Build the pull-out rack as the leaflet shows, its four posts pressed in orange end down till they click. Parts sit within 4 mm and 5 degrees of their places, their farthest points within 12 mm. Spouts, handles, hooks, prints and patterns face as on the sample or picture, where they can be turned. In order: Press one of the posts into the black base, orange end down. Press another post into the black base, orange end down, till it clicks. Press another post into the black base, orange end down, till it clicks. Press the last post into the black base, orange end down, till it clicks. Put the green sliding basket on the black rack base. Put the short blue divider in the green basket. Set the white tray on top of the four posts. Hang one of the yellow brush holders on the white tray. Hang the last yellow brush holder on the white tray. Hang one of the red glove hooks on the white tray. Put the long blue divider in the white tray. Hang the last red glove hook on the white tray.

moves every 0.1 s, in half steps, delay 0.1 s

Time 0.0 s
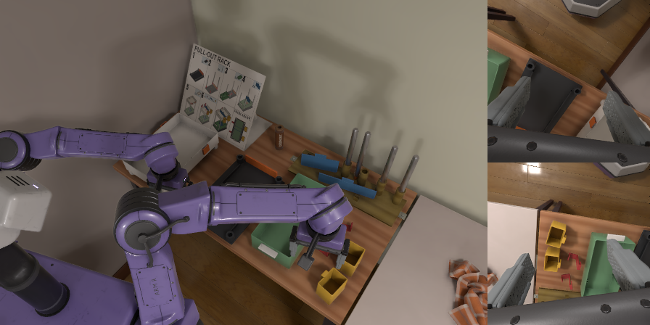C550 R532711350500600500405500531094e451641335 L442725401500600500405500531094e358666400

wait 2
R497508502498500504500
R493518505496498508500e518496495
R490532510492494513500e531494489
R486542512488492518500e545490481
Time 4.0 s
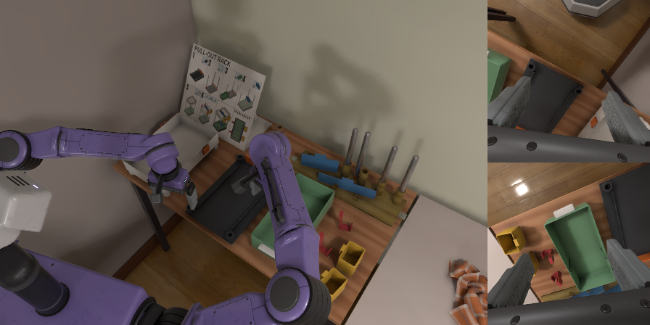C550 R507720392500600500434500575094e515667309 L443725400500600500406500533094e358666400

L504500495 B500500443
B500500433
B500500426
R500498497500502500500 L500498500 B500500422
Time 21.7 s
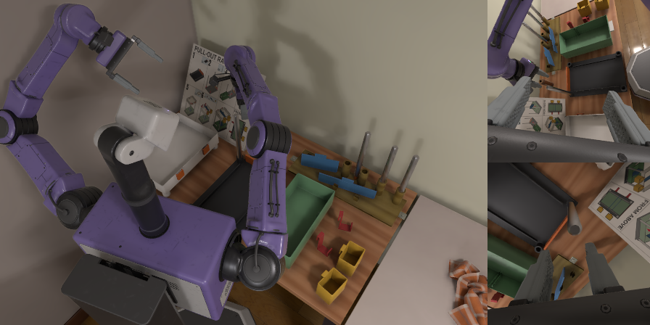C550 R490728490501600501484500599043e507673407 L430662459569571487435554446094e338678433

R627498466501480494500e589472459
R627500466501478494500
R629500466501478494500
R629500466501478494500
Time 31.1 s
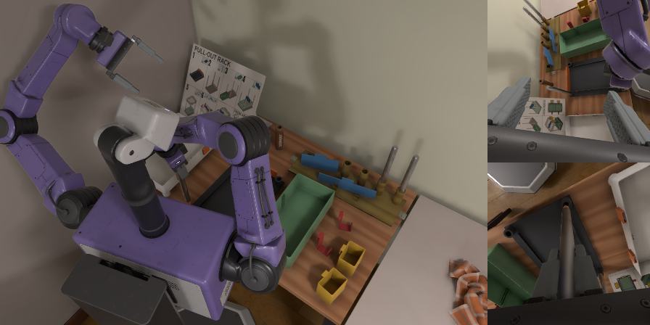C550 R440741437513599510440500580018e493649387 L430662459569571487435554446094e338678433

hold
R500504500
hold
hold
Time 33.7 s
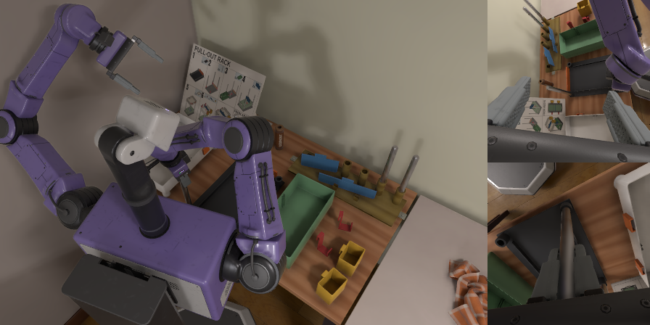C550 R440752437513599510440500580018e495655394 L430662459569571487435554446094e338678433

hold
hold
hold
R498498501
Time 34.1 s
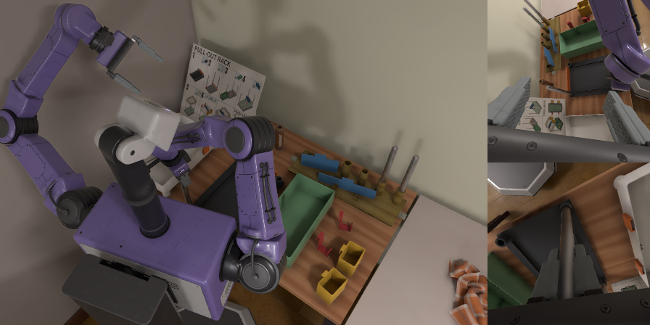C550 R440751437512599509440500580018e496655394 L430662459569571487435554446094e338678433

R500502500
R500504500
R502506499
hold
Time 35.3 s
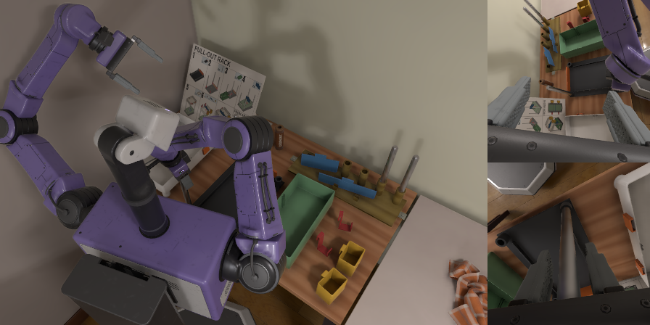C550 R440752437513599509440500580043e495655394 L430662459569571487435554446094e338678433

R490424493e512480479
R491406492e514474472
R498404491500496500500e519474471
R522412496497490500500e537478473
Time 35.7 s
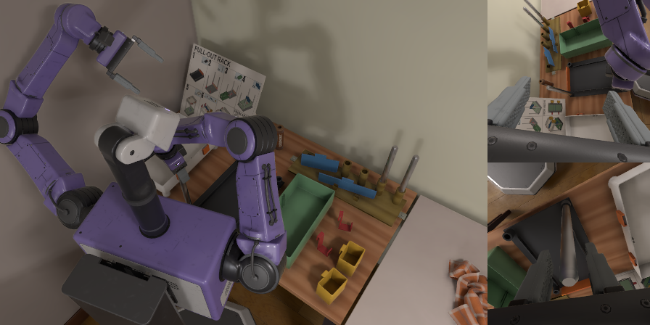C550 R439740436513599510440500580043e497652390 L430662459569571487435554446094e338678433

R547428503497484500500e559484479
R582448509496476501500e585496484
R605462514495468504500e609506486
R623472518494464505500e621516485
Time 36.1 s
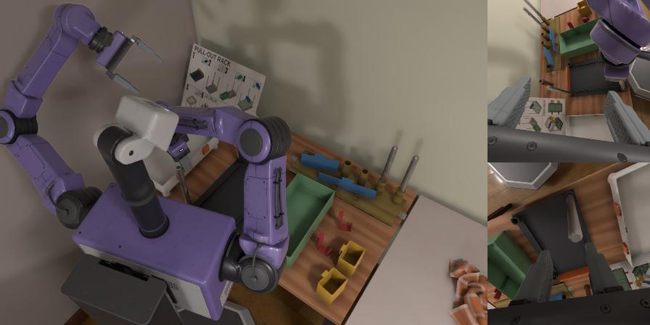C550 R445726436512599510433500575043e506649386 L430662459569571487435554446094e338678433

R629476519494462505500e623526481
R630478521492462503500e615532477
R630480518492462503500e610540473
R630484518492460503500e600542471
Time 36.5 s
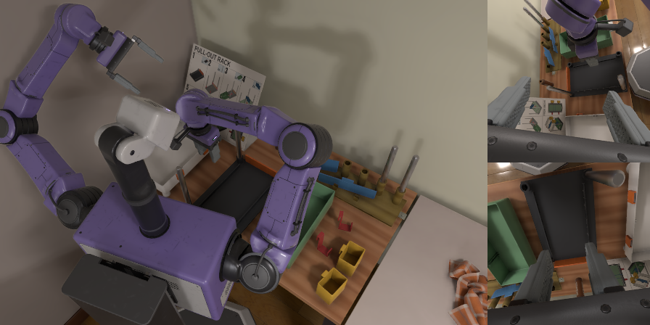C550 R466722439506599508419500558043e527652383 L430662459569571487435554446094e338678433

R631488515494460502500e593546468
R632494514494460502500e583548468
R633498511493460500500e576552468
R634504510492460499500e568552467
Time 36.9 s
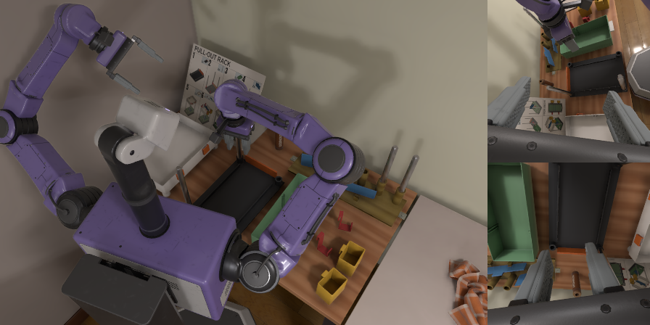C550 R486719442503600506408500540043e544660378 L430662459569571487435554446094e338678433

R635508507492458499500e559550469
R635510507492458499500e553550471
R635510504490458500500e547548473
R636510506492460499500
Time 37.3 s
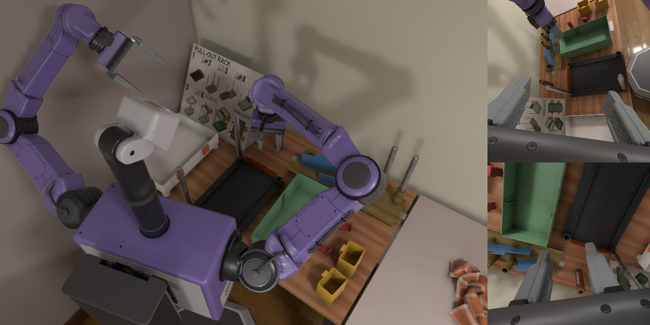C550 R509720444501600502401501516043e556669372 L430662459569571487435554446094e338678433

R636512506492460499500
R635512507492460499500
R635512507492462499500e521538492
R634512510493462498500e517536500
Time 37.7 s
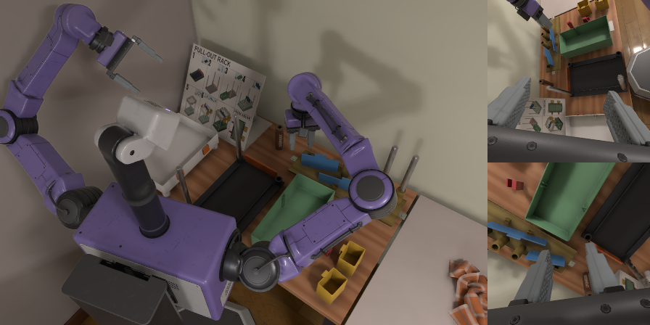C550 R535721445501600496401500489043e562676368 L430662459569571487435554446094e338678433

R636512511493464498500e512534503
R637512513495466496500e507528510
R636512511495468496500e504528519
R637512513494468495500
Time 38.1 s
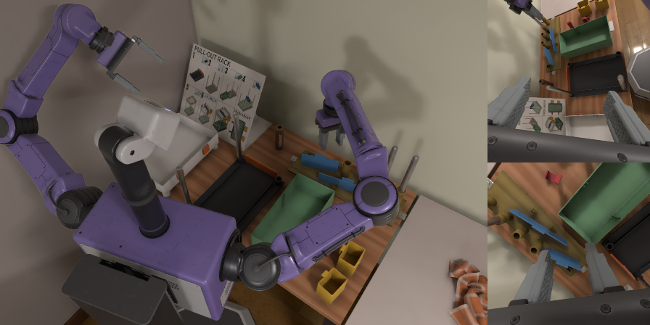C550 R558723446502600492406500467043e564682368 L430662459569571487435554446094e338678433

R635512514494468495500
R635512514495468494500
R634512515496468495500
R627512513496470495500
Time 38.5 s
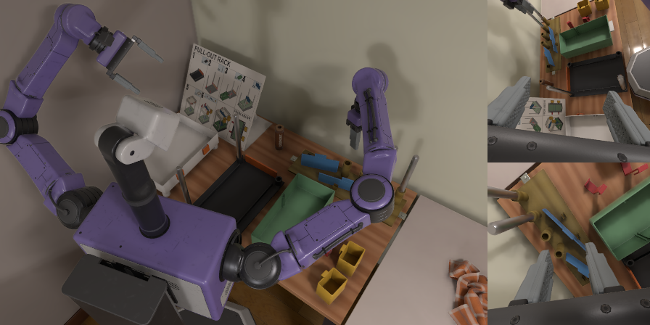C550 R582725449506599490413500450043e563686373 L430662459569571487435554446094e338678433

R617510513496472495500
R587508510496478495500
R559504509498484497500
R529502506
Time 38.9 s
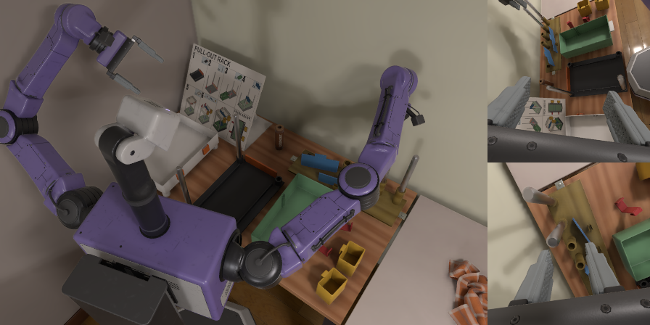C550 R602727450509599488423499436043e558690385 L430662459569571487435554446094e338678433

hold
R504500502500500497500
hold
hold
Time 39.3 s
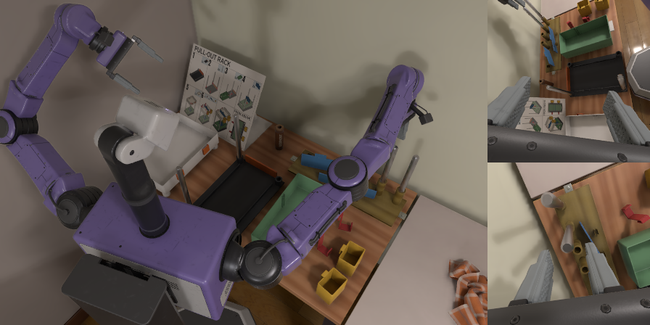C550 R606728451510599488425499433043e554690390 L430662459569571487435554446094e338678433

R500504500
R500512500
R502524499
R503538498
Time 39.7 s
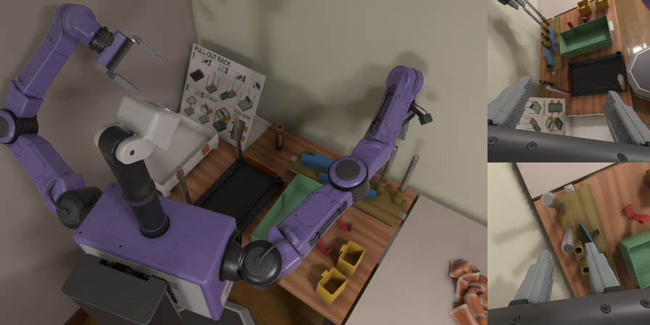C550 R606728451511599488425500434043e555691389 L430662459569571487435554446094e338678433

R505552496e523528478
R506562495
R508570494
R510572493
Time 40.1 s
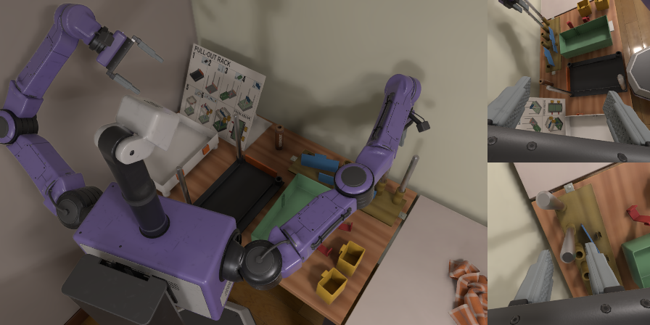C550 R607736450511599488425500434043e558695386 L430662459569571487435554446094e338678433

R508570491
R507562492
R505546494502500499500
R504530495
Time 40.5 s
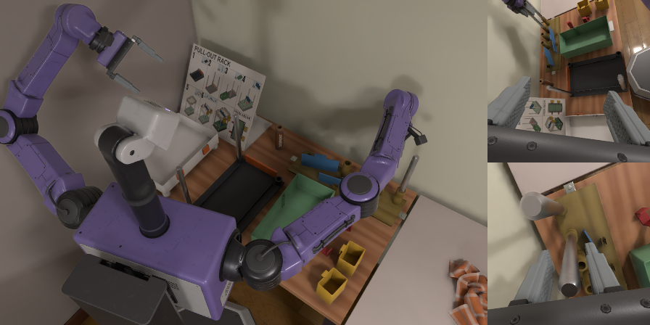C550 R608748449511599488425500434043e561699383 L430662459569571487435554446094e338678433

R502514496
hold
hold
hold
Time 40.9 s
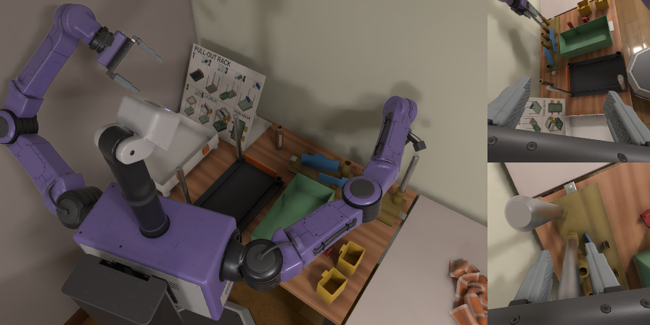C550 R609753448511599488425501434043e562700381 L430662459569571487435554446094e338678433

R500500500500500500460
R500500500500500500460
R500500500500500500463
hold
hold
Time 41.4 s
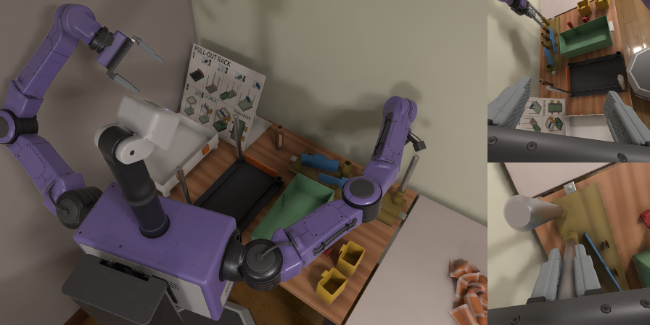C550 R609753448511599488425500434019e562701381 L430662459569571487435554446094e338678433

hold
R500494500
R500482500
R500458500
R498432501
R498412501
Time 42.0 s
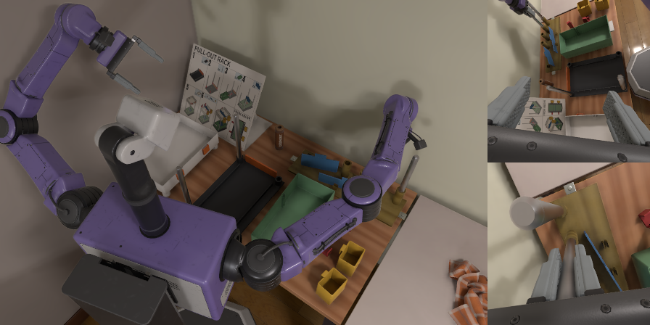C550 R609750448511599488425500434018e562699382 L430662459569571487435554446094e338678433

R498406501
R500418500
R500440500
R502464499
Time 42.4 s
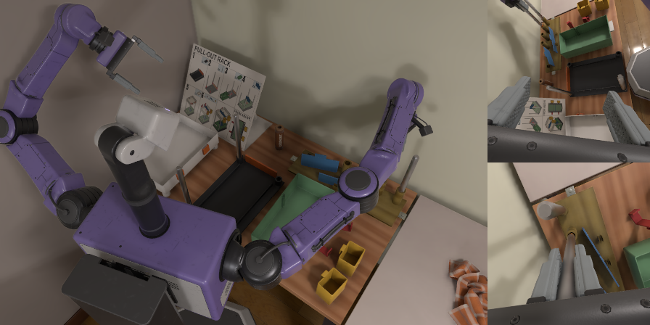C550 R609735449511599489425501434018e559693384 L430662459569571487435554446094e338678433

hold
hold
hold
R486498498
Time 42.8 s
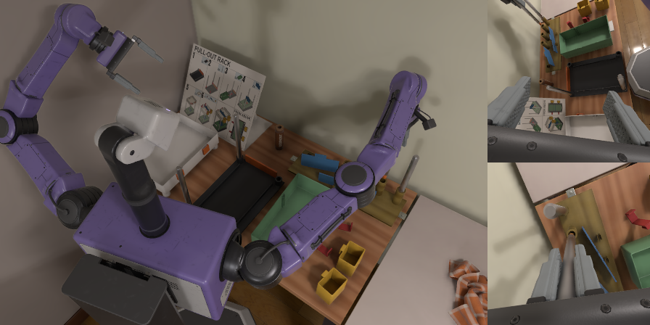C550 R609730449511599488425501434018e557691386 L430662459569571487435554446094e338678433

R468496494e527500463
R436492485e543496433
R409488475e545494419
R386484467e539488419
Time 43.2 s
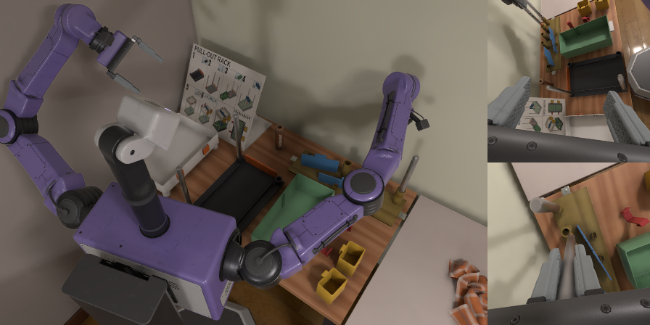C550 R602730447512599488425501434018e561691380 L430662459569571487435554446094e338678433

R374486464498502501500
R369486465
R371486467500504503500
R371486467
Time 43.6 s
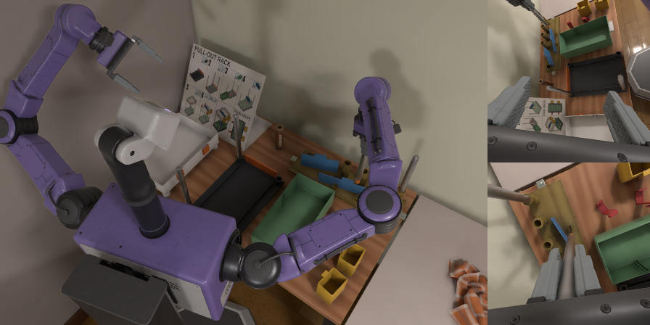C550 R581728442512599489425502434018e567689367 L430662459569571487435554446094e338678433

R369488465500504503500e503482470
R368490463
R370492462497504502500
R373494463
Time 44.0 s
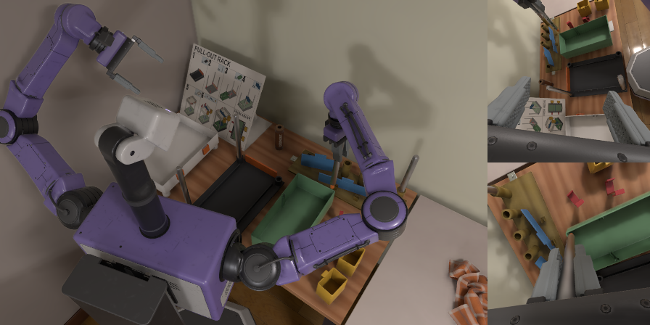C550 R559726436512599489424502435018e568685361 L430662459569571487435554446094e338678433

R371496461498504501500
R371498461500504503500e491478504
R370498459500504503500e487476512
R371500461500504503500e485474516
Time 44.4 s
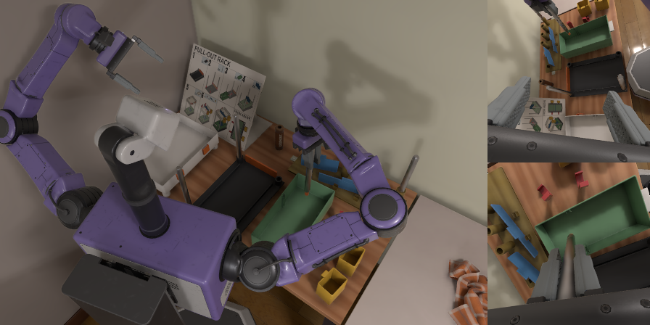C550 R540725430511599488422501437018e566681359 L430662459569571487435554446094e338678433

R370502459498504501500e479468523
R372506458e476468528
R373510457498504501500e472468533
R377516455e470470537
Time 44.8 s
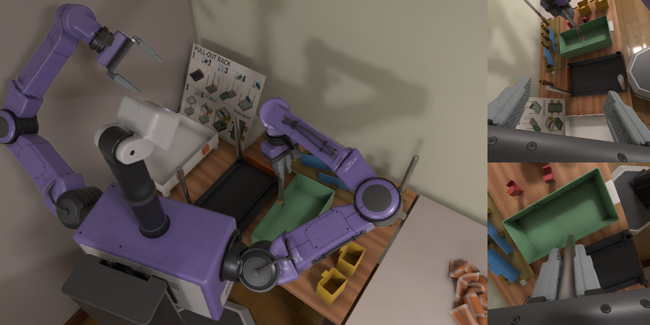C550 R518726423511599487421501439018e563676363 L430662459569571487435554446094e338678433

R378522453e467470542
R379528451e461472549
R380532452e456474555
R388536453e453478557
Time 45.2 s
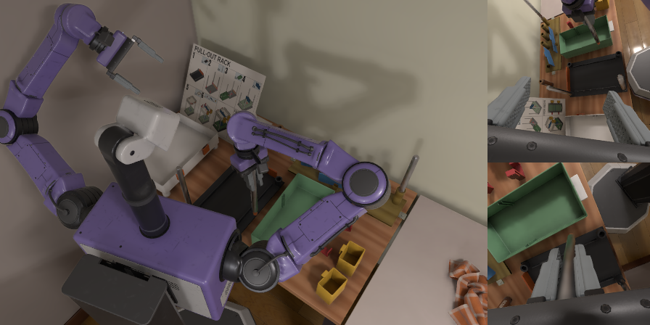C550 R495730414511599487420501440018e557670370 L430662459569571487435554446094e338678433

R399538458e453484557
R422540468
R443542477
R469542488
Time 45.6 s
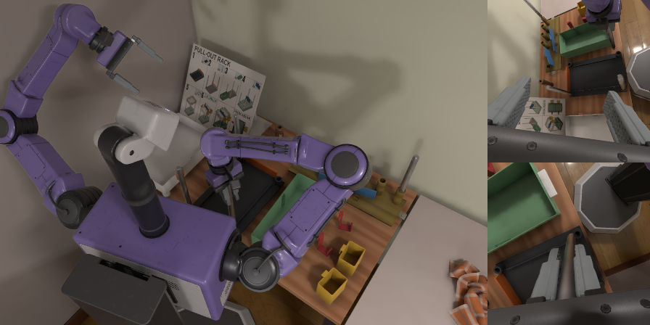C550 R479736407511599487420501440018e549667380 L430662459569571487435554446094e338678433

R485538494
R496528498
R500518500
R500510500
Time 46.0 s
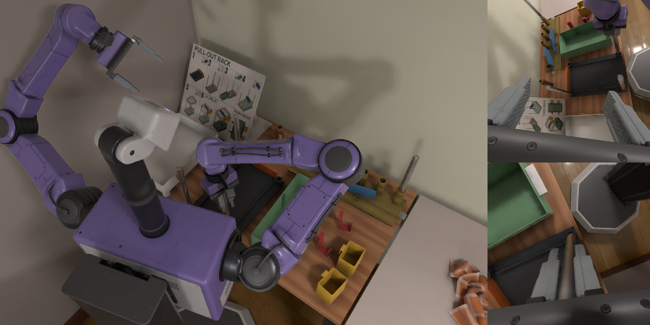C550 R475743406510599487420500440018e546668384 L430662459569571487435554446094e338678433

R500504500
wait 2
R500500500
R500504500
R501512502
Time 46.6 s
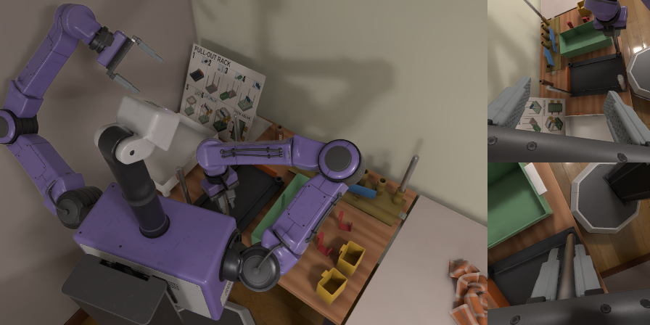C550 R476744406510599487420500440018e546669385 L430662459569571487435554446094e338678433

R501518502
R500524500e503516510
R500526500e502516513
R500528500e502518513
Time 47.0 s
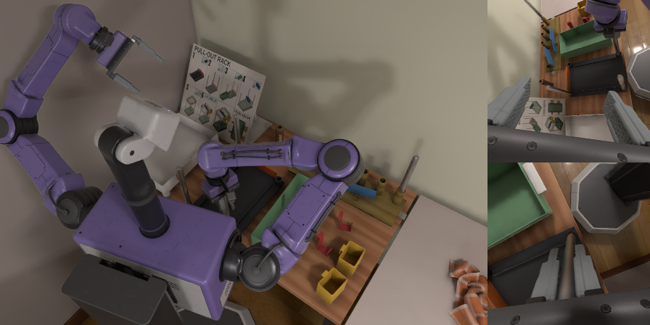C550 R476747406510599487420500440018e546670386 L430662459569571487435554446094e338678433

R500528500e501514512
R500528500e500514510
R500528500e500514510
R500524500e500512510
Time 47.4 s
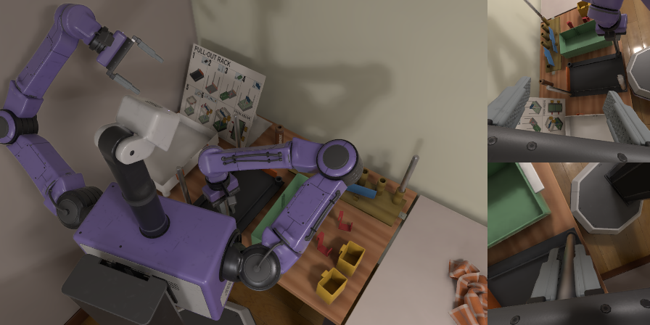C550 R476752406510599487420500439018e547673388 L430662459569571487435554446094e338678433

R502528499500502500500e500514510
hold
hold
R502528499499500498500
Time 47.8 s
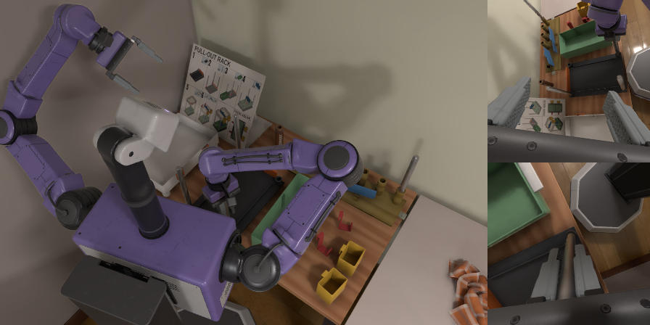C550 R475752406509599488420500440018e547673388 L430662458569571487435554447094e337678433

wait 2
R502516499
R502508499
R502498499
R502490499
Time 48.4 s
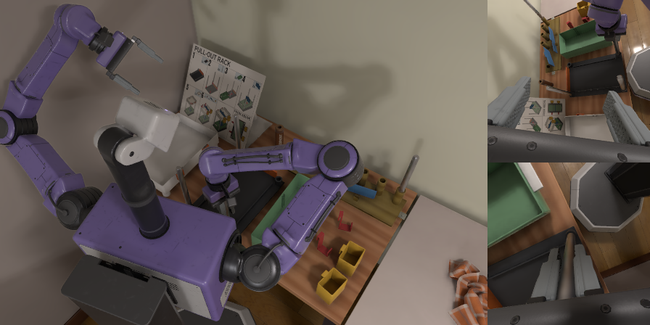C550 R475752406509599488420500440018e547673388 L430662458569571487435554447094e338678433

R502488499
hold
hold
hold
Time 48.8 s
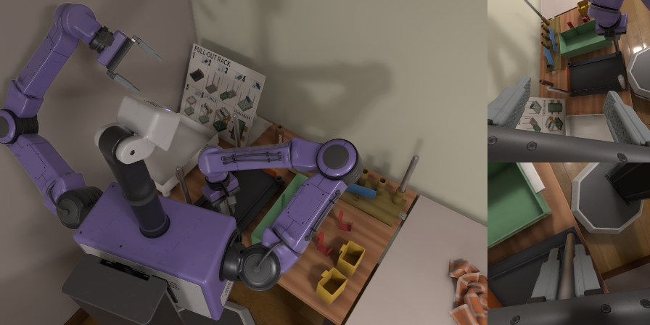C550 R476751406510599487420500440018e546672388 L430662459569571487435554446094e338678433

hold
R500500500
R500502500
R500504500
R500506500
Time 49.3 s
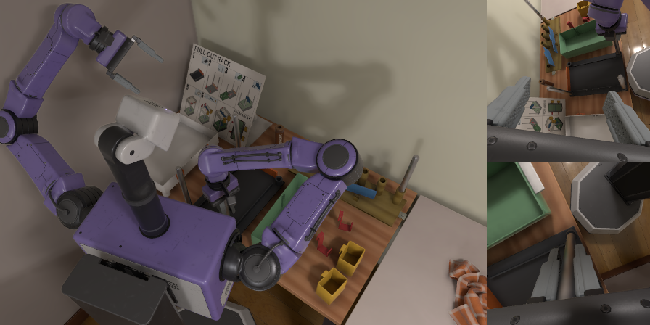C550 R476751406510599487420500440018e546672388 L430662459569571487435554446094e338678433

hold
R501502502500500500525
hold
hold
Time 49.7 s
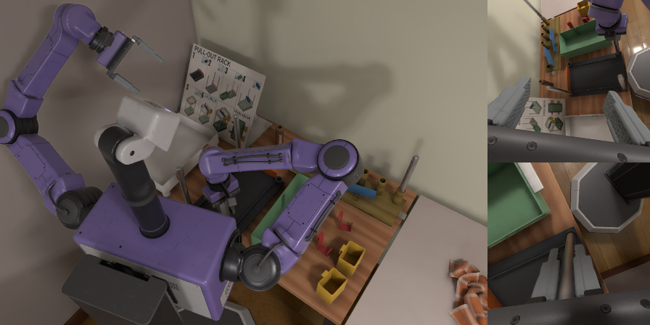C550 R476752406509599488420500440033e547673388 L430662459569571487435554447094e338678433

hold
hold
R498488501
R497472502e498492494
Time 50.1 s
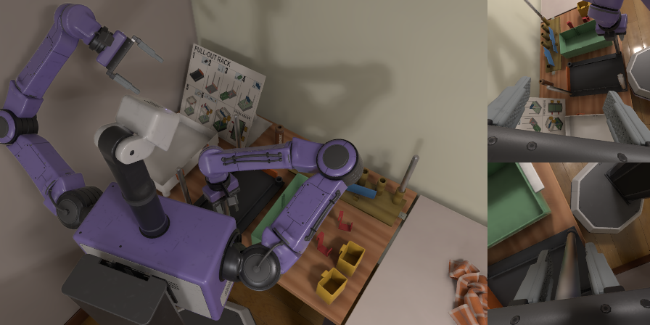C550 R476752406510599488420500440043e546672388 L430662459569571487435554446094e338678433

R493444508e495478486
R493422510e495468479
R495404514e491458472
R504400512500498500500e495462466
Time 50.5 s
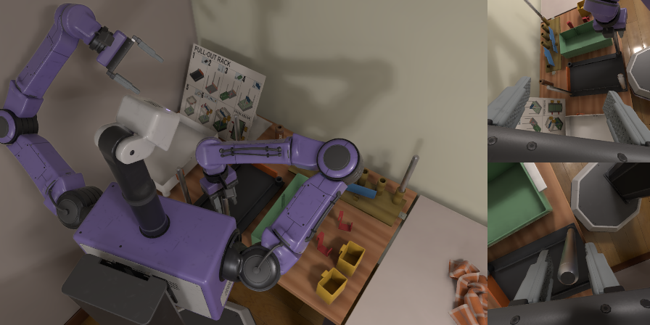C550 R475742407510599488420501440043e546669386 L430662459569571487435554446094e338678433

R526408515500492500500
R552420519500486500500
R584434522499480498500
R607446523499476498500e555522439
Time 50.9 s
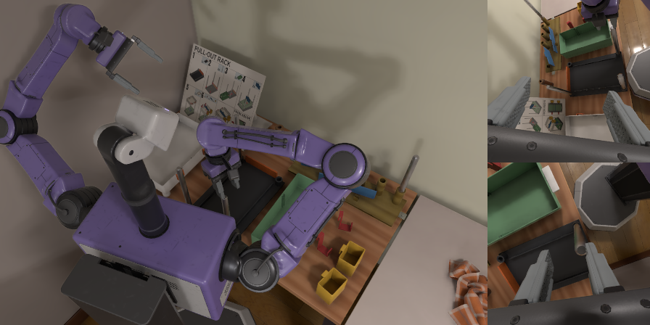C550 R478728410510599488422501437043e547664379 L430662459569571487435554446094e338678433

R623456525499472498500e561534438
R631462525500472500500e559542439
R633468525499470498500e552540439
R633476525499470498500e545542444 L500500500
